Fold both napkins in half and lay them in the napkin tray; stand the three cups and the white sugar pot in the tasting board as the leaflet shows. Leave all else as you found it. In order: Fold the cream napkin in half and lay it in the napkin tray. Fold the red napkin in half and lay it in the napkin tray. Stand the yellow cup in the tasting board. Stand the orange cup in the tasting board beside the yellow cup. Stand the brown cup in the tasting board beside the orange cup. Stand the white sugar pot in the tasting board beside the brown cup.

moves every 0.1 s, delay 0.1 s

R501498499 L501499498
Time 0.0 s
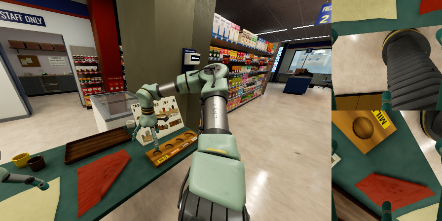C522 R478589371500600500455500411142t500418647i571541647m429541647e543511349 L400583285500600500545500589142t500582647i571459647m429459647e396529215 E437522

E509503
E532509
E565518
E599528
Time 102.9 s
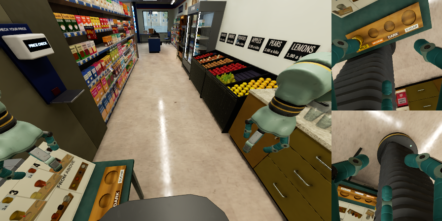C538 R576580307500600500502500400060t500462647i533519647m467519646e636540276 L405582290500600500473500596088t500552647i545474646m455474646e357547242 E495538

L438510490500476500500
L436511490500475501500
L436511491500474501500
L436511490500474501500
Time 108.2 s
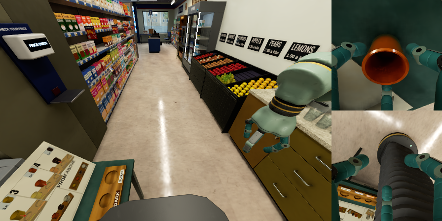C538 R576580307500600500502500400060t500462647i533519647m467519646e636540276 L318676279500600500400500509063t500539647i535480647m465480647e359572244 E495538

Lt500495500i496502500m504502500
Lt500500499i500501500m504502500
L501497499t500501500i501500500m504502500
L501487499t500495499i495504499m504503499
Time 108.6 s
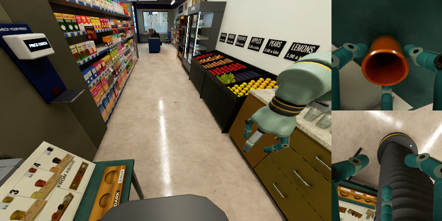C538 R576580307500600500501500400060t500462647i533519647m467519646e636540276 L318676279500600500400500509058t500537647i534481647m470482647e359572244 E495538

L501475499t500489498i488507497m508505497
L500457499t500486496i483509495m513508495
L501442499
L501431499
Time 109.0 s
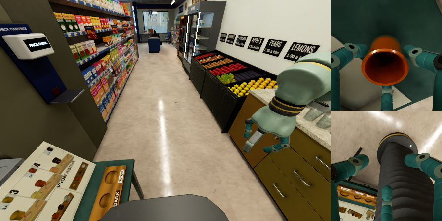C538 R576580307500600500502500400060t500462647i533519647m467519646e637540276 L318666279500600500400500509054t500534646i532481647m470483646e357565238 E495538

L502426499i486510495
L501424499
L501423498
L501422498
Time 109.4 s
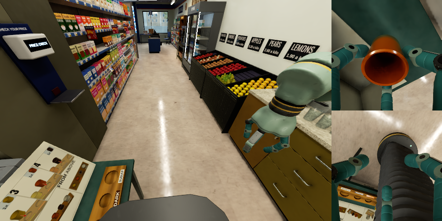C538 R576580307500600500502500400060t500462647i533519647m467519646e636540277 L318644280500600500400500509054t500534646i532481647m470483646e356558226 E495538

L501422498
L501422499
L502422499
L505422500500501500500
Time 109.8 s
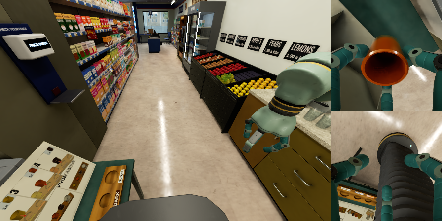C538 R576580307500600500502500400060t500462647i533519647m467519646e637540277 L318623280500600500400500509054t500534646i532481647m470483646e356556221 E495538

L510426501500502500500
L526439507499507500500
L544456513499513500500i486511495m514506496
L560474519499518500500
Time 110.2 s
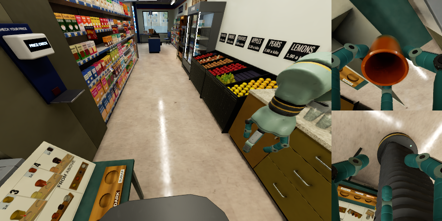C538 R576580307500600500502500400060t500462647i533519647m467519646e637540277 L322602281500600500401500513054t500534646i532481647m470483646e356554220 E495538

L568487522500521500500
L572495523500522499500
L573498523500523499500
L573499523500523499500
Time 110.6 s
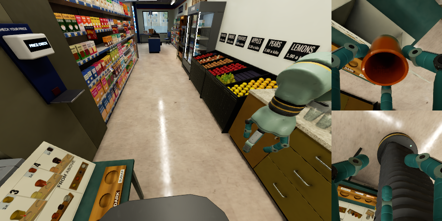C538 R576580307500600500501500400060t500462647i533519647m467519646e636540277 L341598288499600500406499534054t500534646i532481647m471482646e356554220 E495538

L573500523500523499500
L573501523500523499500e500494529
Re500498500 L573502523500523499500i485509496m513508496e501492534
L572506523500523500500e504491538
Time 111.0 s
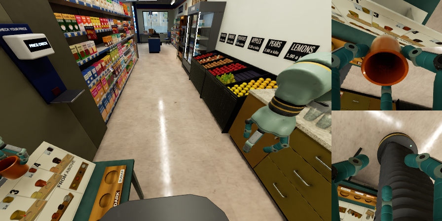C538 R576580307500600500502500400060t500462647i533519647m467519646e636541277 L363599296500600500417500556054t500534646i532481647m471482646e356553226 E495538

L571511523500524500500
L569518522500524500500
L567524521500525499500t500489497i485510495
L564533520500525499500
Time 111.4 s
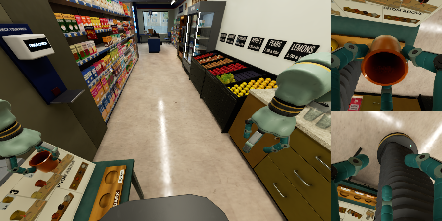C538 R576580307500600500502500400060t500462647i533519647m467519646e636540276 L387604305499600500437500577054t500534646i532481647m470483646e357550242 E495538

L560540518500525499500
L555547517500525499500
L551552515500524499500
L546556514500524499500
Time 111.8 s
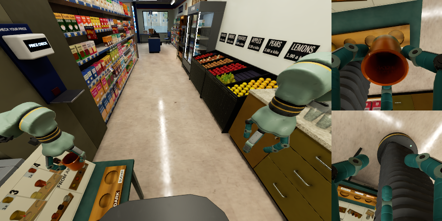C538 R576580307500600500502500400060t500462647i533519647m467519646e636540276 L403615310499600499456500590054t500534646i532481647m470483646e359552253 E495538

L544559513501523499500e520522544
L541560513501523500500e523527543
L540560512501522500500e525530541
L538557511500521500500e527532539
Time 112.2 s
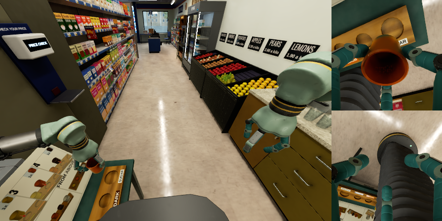C538 R576580307500600500502500400060t500462647i533519647m467519646e636540276 L418636315499600499483500599054t500534646i532481647m470483646e367562270 E495538

L536554510500520499500e527530535
L529544508501517499500
L522533506501513499500
L514519504501508500500
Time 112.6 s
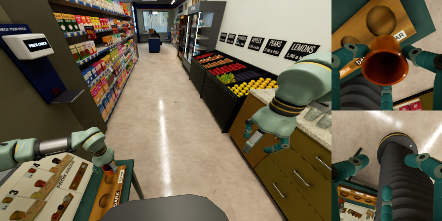C538 R576580307500600500502500400060t500462647i533519647m467519646e636540276 L427651318500600499501501600054t500534646i532481647m470483646e373569278 E495538

L507509501
hold
hold
hold
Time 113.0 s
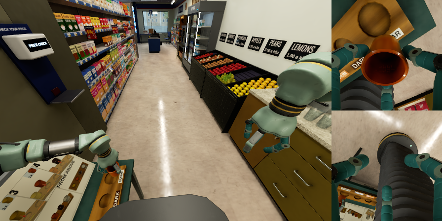C538 R576580307500600500501500400060t500462647i533519647m467519646e636540276 L429654319500600500506500600054t500534646i532481647m470483646e375572281 E495538

hold
hold
L499499499
L498499499
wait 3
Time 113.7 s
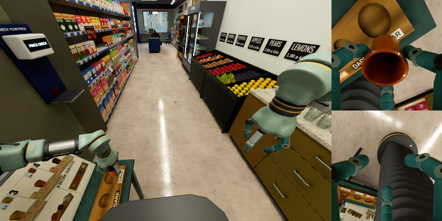C538 R576580307500600500502500400060t500462647i533519647m467519646e636540276 L429654319500600500506500600054t500534646i532481647m470483646e375572281 E495538

hold
Li485511495m513506496 B496499504
B485497514
B470493529
B457489543
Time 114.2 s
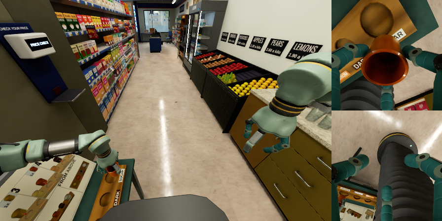C538 R576581306500600499502499400060t500462647i533519647m467519646e637540272 L429655318500600499506501600054t500534646i532481647m471482646e375571274 E495538

B448487552
B444486555
B447487552
L501500503 B456489544
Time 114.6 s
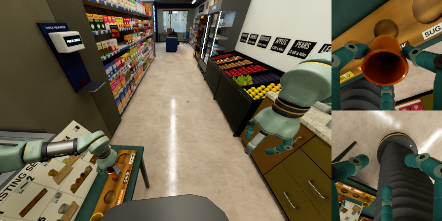C538 R576580306500600501501501400060t500462647i533519647m467519646e637540275 L429654318500600500506500600054t500534646i532481647m471482646e375571280 E495538

B469492532
B484496517
hold
hold
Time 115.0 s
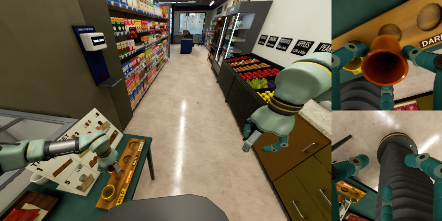C537 R576580309500600501502501400060t500462647i533519647m467519646e635540280 L428654321499600500506500600054t500534646i532481647m471482646e375572284 E495538

hold
hold
Li485510495m512508496
hold
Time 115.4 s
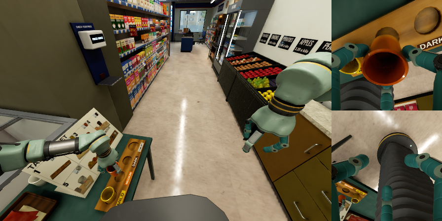C538 R576580307500600500501500400060t500462647i533519647m467519646e637540274 L429655319500600499505501600054t500534646i532481647m471482646e375571279 E495538

hold
hold
hold
Lt501489497i484510494
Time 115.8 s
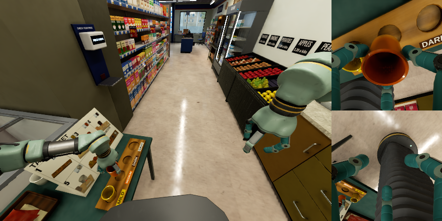C538 R576580307500600500501500400060t500462647i533519647m467519646e636540277 L429654320499600500506500600054t500534647i532481647m470483646e375572281 E495538

hold
hold
L501509498t501489497i486510495m513506496
L503521499
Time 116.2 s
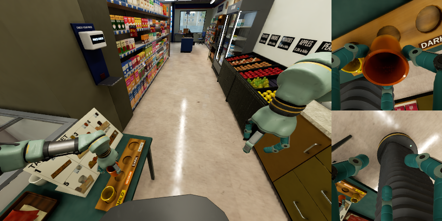C538 R576580307500600500502500400060t500462647i533519647m467519646e636540276 L429654319500600500506500600054t500534647i531481646m470483646e375572280 E495538

L504534501
L504540502
L503538501
L502531499
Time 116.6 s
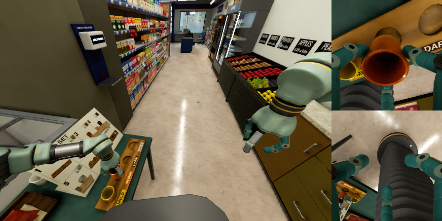C538 R576580307500600500501500400060t500462647i533519647m467519646e636540276 L430663320499600500506501600054t500534647i532481646m470483646e377577282 E495538

L501523499
L501517498
L501511499
hold
